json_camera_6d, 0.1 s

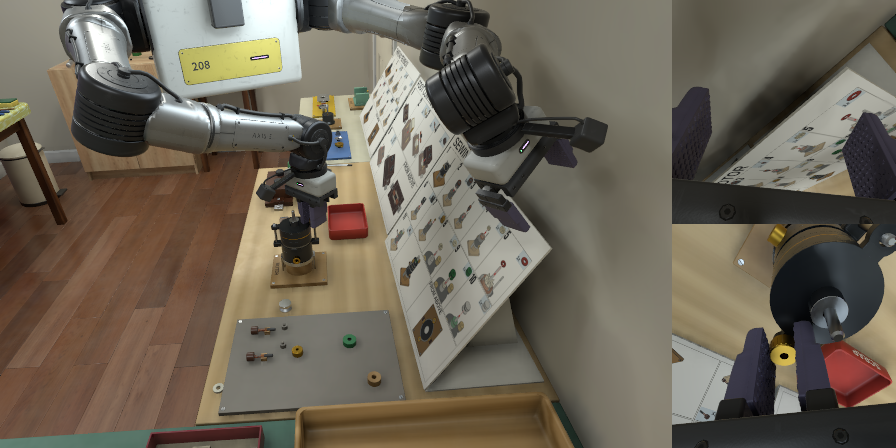R -46 -14 930, 5 85 53, -75 -32 58, 17. L 256 -45 582, 64 58 51, -62 78 -10, 94. Base. Camera 1415, -5 -85 -53
{"right": {"position": [-0.046, -0.014, 0.930], "rotation": [-0.656, 0.430, -0.620, -0.753, -0.315, 0.578], "gripper": 0.017}, "left": {"position": [0.256, -0.045, 0.582], "rotation": [0.454, 0.250, -0.855, -0.619, 0.779, -0.101], "gripper": 0.094}, "base": [0.000, 0.000, 0.000]}

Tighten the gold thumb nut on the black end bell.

{"right": {"position": [-0.045, -0.014, 0.930], "rotation": [-0.947, 0.210, -0.241, -0.316, -0.489, 0.813], "gripper": 0.000}, "left": {"position": [0.256, -0.045, 0.582], "rotation": [0.454, 0.250, -0.855, -0.619, 0.779, -0.101], "gripper": 0.094}, "base": [0.000, 0.000, 0.000]}
